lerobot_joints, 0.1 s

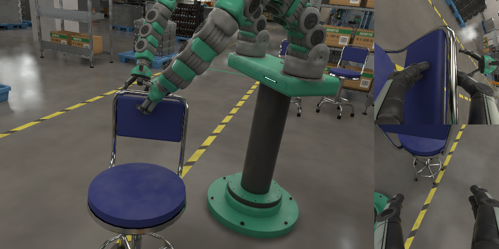R joints -17 19 22 22 32 9 -38, 695 -68 685, 25 53 -81, 96 -27 11, 126, tips 0 -75 146, 12 74 147, -12 74 147. L joints 2 20 17 20 45 18 16, 726 183 753, 30 -72 -63, -29 -70 66, 47, tips 0 35 146, 12 -22 147, -12 -35 147. Camera 956 1223 1122, -34 -85 -39, -94 34 9
{"right_j1.pos": -16.9, "right_j2.pos": 19.1, "right_j3.pos": 21.9, "right_j4.pos": 22.4, "right_j5.pos": 32.1, "right_j6.pos": 9.0, "right_j7.pos": -37.6, "right_grip.pos": 100, "right_thumb_x.pos": 0.0, "right_thumb_y.pos": -74.9, "right_thumb_z.pos": 145.6, "right_index_x.pos": 11.5, "right_index_y.pos": 73.6, "right_index_z.pos": 146.7, "right_middle_x.pos": -11.5, "right_middle_y.pos": 73.6, "right_middle_z.pos": 146.7, "left_j1.pos": 2.2, "left_j2.pos": 20.1, "left_j3.pos": 16.9, "left_j4.pos": 20.0, "left_j5.pos": 44.5, "left_j6.pos": 17.9, "left_j7.pos": 16.1, "left_grip.pos": 37, "left_thumb_x.pos": 0.0, "left_thumb_y.pos": 35.5, "left_thumb_z.pos": 146.0, "left_index_x.pos": 11.5, "left_index_y.pos": -21.9, "left_index_z.pos": 147.3, "left_middle_x.pos": -11.5, "left_middle_y.pos": -34.9, "left_middle_z.pos": 147.1}

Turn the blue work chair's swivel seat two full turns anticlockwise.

{"right_j1.pos": -16.9, "right_j2.pos": 19.1, "right_j3.pos": 21.9, "right_j4.pos": 22.4, "right_j5.pos": 32.1, "right_j6.pos": 9.0, "right_j7.pos": -37.6, "right_grip.pos": 100, "right_thumb_x.pos": 0.0, "right_thumb_y.pos": -74.9, "right_thumb_z.pos": 145.6, "right_index_x.pos": 11.5, "right_index_y.pos": 73.6, "right_index_z.pos": 146.8, "right_middle_x.pos": -11.5, "right_middle_y.pos": 73.6, "right_middle_z.pos": 146.8, "left_j1.pos": 0.2, "left_j2.pos": 20.0, "left_j3.pos": 18.1, "left_j4.pos": 20.2, "left_j5.pos": 46.9, "left_j6.pos": 16.7, "left_j7.pos": 17.1, "left_grip.pos": 24, "left_thumb_x.pos": 0.0, "left_thumb_y.pos": 24.5, "left_thumb_z.pos": 144.0, "left_index_x.pos": 11.5, "left_index_y.pos": -14.9, "left_index_z.pos": 145.3, "left_middle_x.pos": -11.5, "left_middle_y.pos": -27.9, "left_middle_z.pos": 146.1}
